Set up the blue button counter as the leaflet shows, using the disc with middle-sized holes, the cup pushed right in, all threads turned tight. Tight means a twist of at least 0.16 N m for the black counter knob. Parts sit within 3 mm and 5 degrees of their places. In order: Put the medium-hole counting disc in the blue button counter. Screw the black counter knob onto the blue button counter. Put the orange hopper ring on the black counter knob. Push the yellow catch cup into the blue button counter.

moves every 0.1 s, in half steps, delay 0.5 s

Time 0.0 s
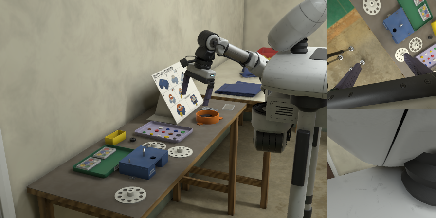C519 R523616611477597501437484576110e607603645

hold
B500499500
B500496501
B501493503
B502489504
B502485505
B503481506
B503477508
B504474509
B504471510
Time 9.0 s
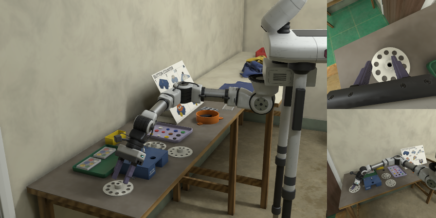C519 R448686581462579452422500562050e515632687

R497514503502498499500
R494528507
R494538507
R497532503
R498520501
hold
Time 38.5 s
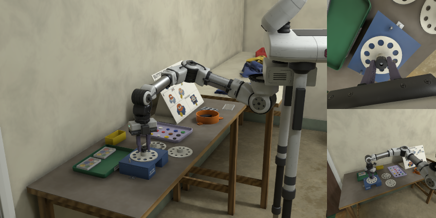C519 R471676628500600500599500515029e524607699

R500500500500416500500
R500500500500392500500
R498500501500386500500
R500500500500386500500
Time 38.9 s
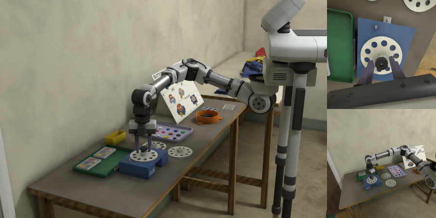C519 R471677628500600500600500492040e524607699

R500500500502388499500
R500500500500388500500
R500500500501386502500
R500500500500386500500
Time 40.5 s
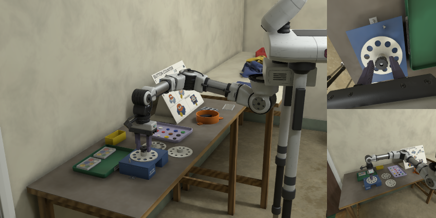C519 R471677628500600500402500519040e521621702

R500500500500388500500
R500500500502386499500
R500500500503386501500
R499500498500388500500
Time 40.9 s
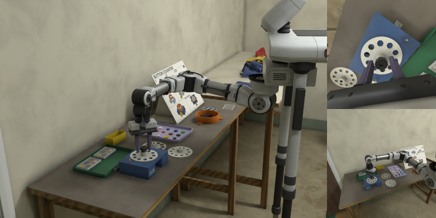C519 R471677628500600500412500452040e521623702

R500500500500388500500
R500500500500388500500
R500500500500394500500
R500500500502430499500
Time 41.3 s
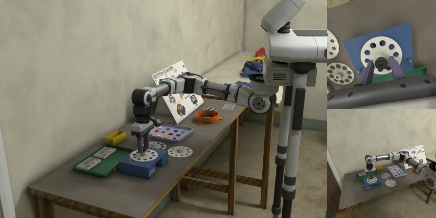C519 R471677628500600500472501404040e521625702

R500500500502470499500
hold
R500500500500500500460
hold
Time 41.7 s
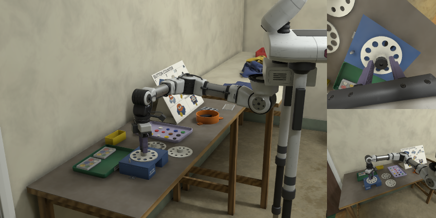C519 R471677628500600500547500412040e521626702

hold
hold
hold
hold
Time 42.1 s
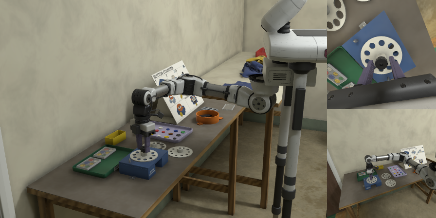C519 R471677628500600501565500424040e521626701

hold
hold
R500500500500544500500
R500502500498590501500
R500502500498614501500e501500502
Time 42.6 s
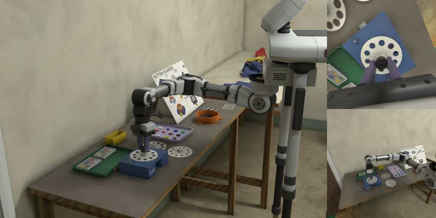C519 R470677628500600501565500424029e521626701

R500502500500614500500
R500502500500614500500
R500502500498616501500
R500502500498616501500
R502502499498614501500
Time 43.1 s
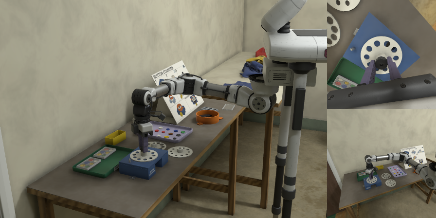C519 R470677628500600500522500402029e521626702

R501502497498614501500
R499502498498614501500
R499502498499616503500
R499502498499616503500e500496500
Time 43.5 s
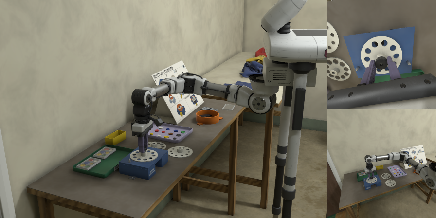C519 R470677628500600501438501422029e521624702

R499502498499616503500
R499502498499614503500
R499502498499614503500
R499502498501614502500
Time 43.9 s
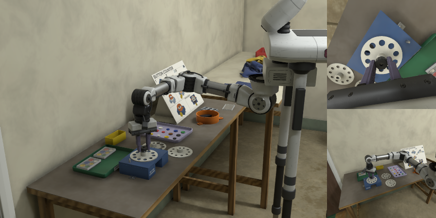C519 R471677628500600501400501490029e521622702

R499502498501616502500
R497502499501616502500
R497502499501614502500
R497502499501614502500
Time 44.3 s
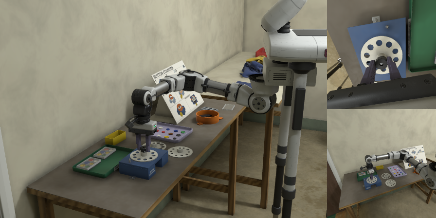C519 R471677628501600500417500556029e522620702

R497502499501616502500
R497502499501616502500
R498502501501614502500
R498502501501614502500
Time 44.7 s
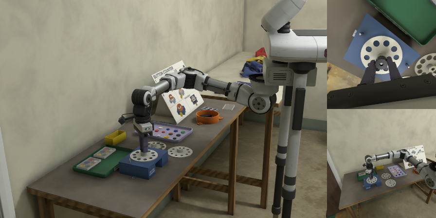C519 R471677628501600500482500598029e522617701

R498502501500616500500
R498502501500616500500
R498502501500616500500e505482496
R498502501500608500510
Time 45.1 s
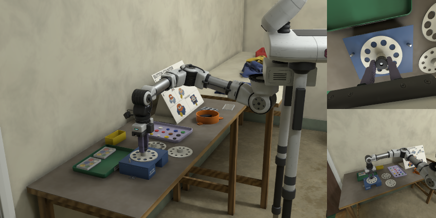C519 R471677628500600500558500581029e523613701

R500502500500570500500
R500502500500530500500
hold
hold
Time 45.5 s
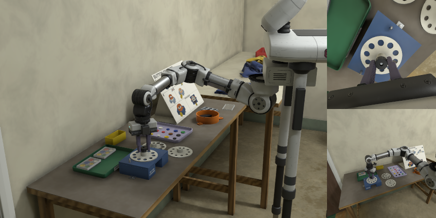C519 R471677628500600500599500515029e524609700

R500500500
R500500500500492500500
R500500500500454500500
R500500500500414500500
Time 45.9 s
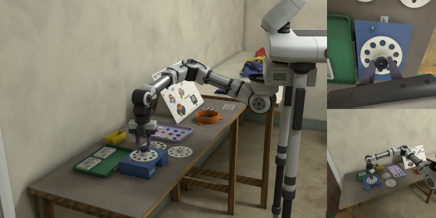C519 R471677628500600500599500483039e524607699

R500500500500390500500
R500500500503386501500
R500500500501386502500
R500500500500386500500
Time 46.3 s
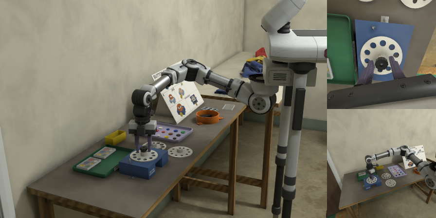C519 R471677628500600500600500503039e524608699

R499500503500384500500
R498500501500384500500
R500500500502386499500
R500500500502386499500
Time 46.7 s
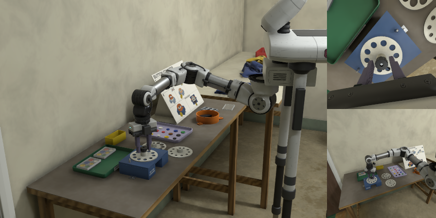C519 R471677628500600500575500566039e523612700

R499500498500384500500
R500500500500384500500
R500500500500386500500
R500500500500386500500
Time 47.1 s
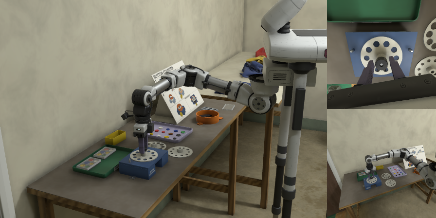C519 R471677628500600500496500600039e522616701

R500500500500386500500
R500500500500386500500
R500500500500384500500
R500500500500384500500
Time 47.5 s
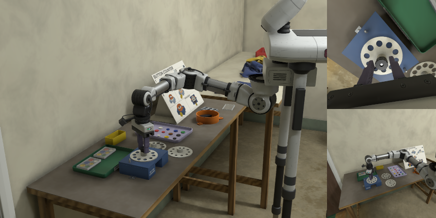C519 R470677628500600500425500567039e522619701

R500500500502386499500
R500500500502386499500
R500500500500386500500
R500500500500384500500
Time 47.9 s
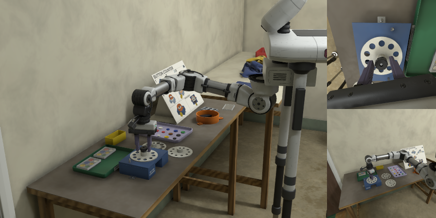C519 R470677628500600500400500493039e521621702

R500500500500384500500
R502500499500384500500
R500502500500386500500
R500500500502386499500
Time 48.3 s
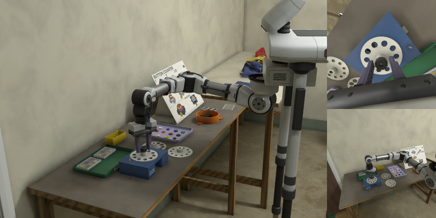C519 R470677628500600500428500431039e521624702

R500500500502386499500
R500500500500392500500
R500500500500430500500
R500500500500470500500
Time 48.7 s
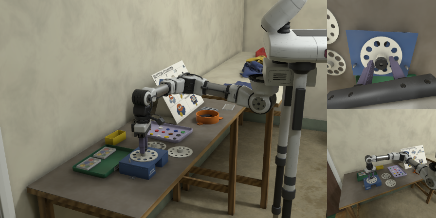C519 R471677628500600500500500400039e521625702

hold
R500500500500500500461
hold
hold
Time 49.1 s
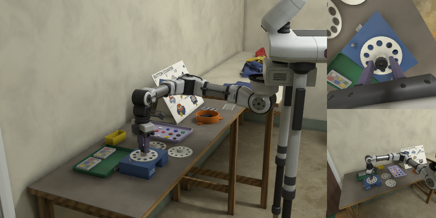C519 R471677628500600500563500423039e521627702

hold
hold
hold
hold
hold
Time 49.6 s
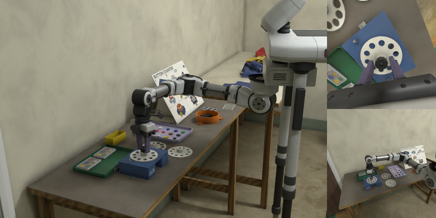C519 R471677628500600500565500424037e521627702

R500500500500546500500e501504502
R500500500500594500500
R500500500500620500500
R500500500500620500500
R500502500500620500500
R500502500500620500500
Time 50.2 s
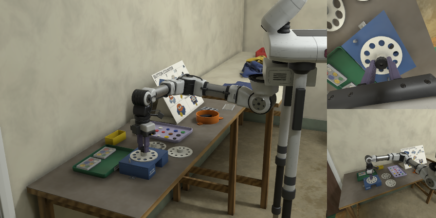C519 R471677628500600500564500423029e521627702

R500502500500620500500
R500502500498620501500
R500502500498622501500e500496500
R499502498500622500500
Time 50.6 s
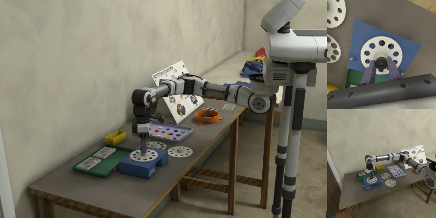C519 R470677628500600500479500402029e521625702

R499502498501622502500
R499502498501620502500
R499502498499620503500
R499502498499620503500
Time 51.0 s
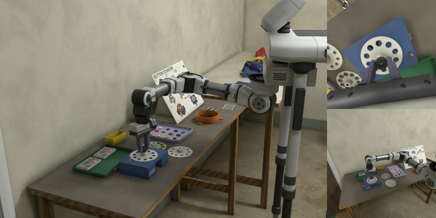C519 R471677628500600500419500442029e521623702

R499502498499620503500
R499502498499620503500
R497502499501622502500
R497502499501622502500e502490499
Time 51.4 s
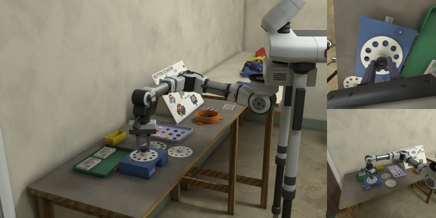C519 R471677628501600501402500521029e521621702

R497502499501622502500
R497502499501620502500
R497502499501620502500
R498502501501618502500
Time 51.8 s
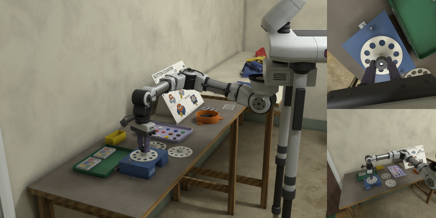C519 R471677628500600500450500587029e522618701

R498502501501604502500
R498502501501584502500
R498502501500558500500
R498502501500540500500
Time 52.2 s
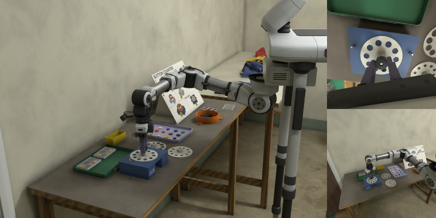C519 R471677628500600500531500595029e522615701

R498502501500530500500
R498502501500526500500
R498502501500520500500
R498502501500514500500
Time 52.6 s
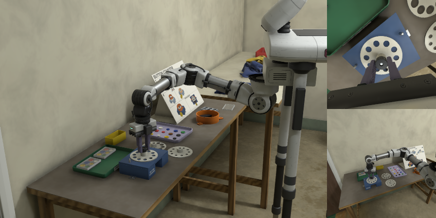C519 R471677628500600500583500555029e523612700

R498502501500510500500
R498502501500510500500
R498502501500510500500
R498502501500510500500
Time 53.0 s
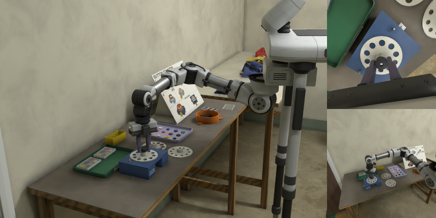C519 R471677628500600500593500537029e523611700

R500500500500498500500
hold
hold
hold
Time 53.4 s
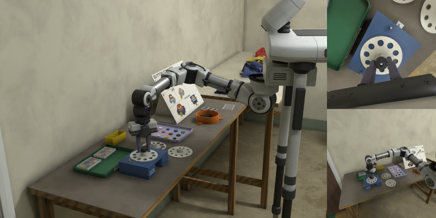C519 R471677628500600500595500532029e523611700

hold
R500500500500498500512
hold
hold
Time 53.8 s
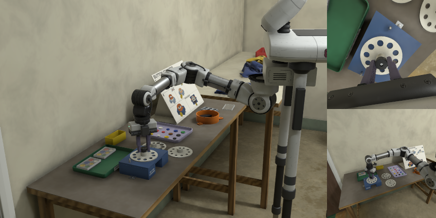C519 R471677628500600500595500531029e523611700

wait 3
R501494504
R505474513
R515456533503502501490
R532460567
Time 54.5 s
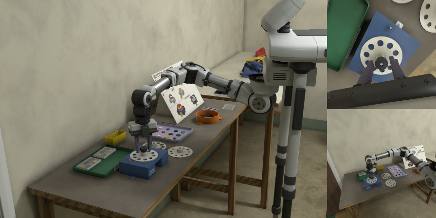C519 R471677628500600500595500532041e523611700

R545474594504504500500e550492584
R549488610507506502500e556510594
R552494611507506502500e563506589
R552498613509506501500e570492582
R552498613509506501500
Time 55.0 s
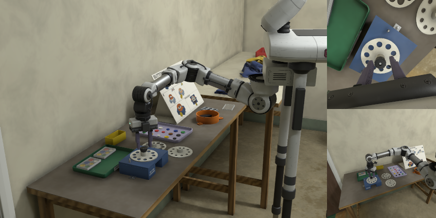C519 R473671632500600501595500531041e528606706

R552502613511508502500e576496569
R552502613513510501500e574518568
R550504613513512501500e576518563
R550504613516512502500e583502554
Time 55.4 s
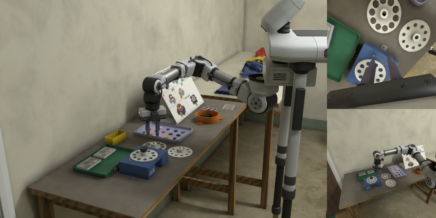C519 R484669656498600505596500527031e540606724

R552506613516512502500
R552506611518512502500
R550506613518512502500
R552506613518512502500
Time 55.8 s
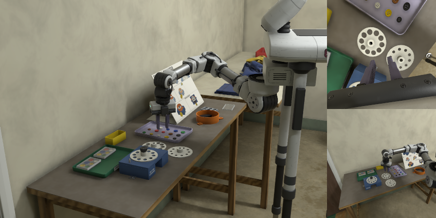C519 R493669676497599513598500522031e556608738

R552508613515512501500
R551510611515512501500
R551510611515512501500
R552510611515510501500e586502512
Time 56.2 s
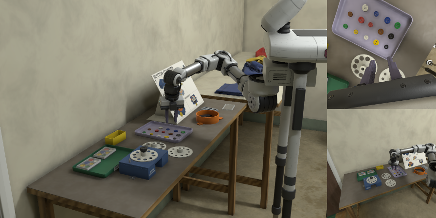C519 R504670698497597524599500514031e574605746

R551512611513508499500
R551514611511508500500
R551516609509508501500
R553518608509506501500
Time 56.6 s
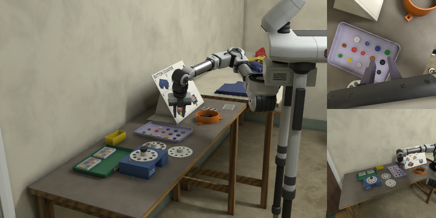C519 R514672721498594534600500506031e593604750

R550522607508504499500
R547528600506504500500
R537532578504504500500
R525530553
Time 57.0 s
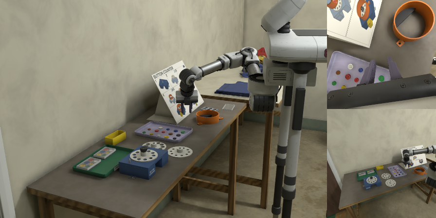C519 R525674743500591542600500499031e610606751

R512518525
R503506507502500499500
hold
hold
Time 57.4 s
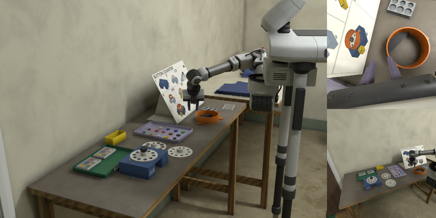C519 R535679764502589546600500496031e622609750

R506516498500504500500
R509534495500506500500
R507544495
R503540497
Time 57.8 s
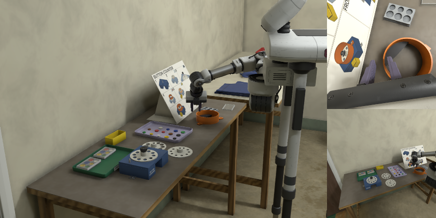C519 R537682769502588547600500496031e623610750

R502526499
hold
hold
R499500498
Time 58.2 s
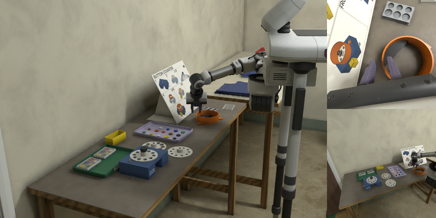C519 R538687768503588547600500493031e623613751

hold
R500500500500500500470
hold
hold
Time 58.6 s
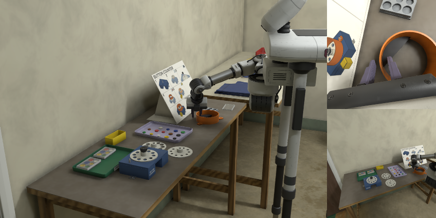C519 R539691768503588547600500493031e623614752

hold
hold
hold
hold
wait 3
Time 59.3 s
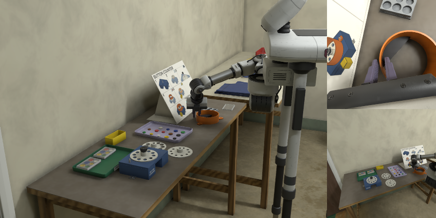C519 R539691768503588547600500493005e623614752

R497472493500494500500
R491444482500486500500
R478428455500474500500
R467434431500466500500
R462446418500460500500
R463458420499458498500e486502503
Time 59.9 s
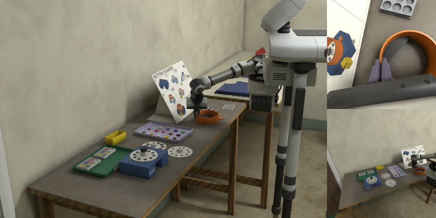C519 R538690767503588547600500494004e623614751

R466468428499458498500e487526511
R468476433500458500500e491524510
R470480439500460500500e491508505
R471482442500458500500
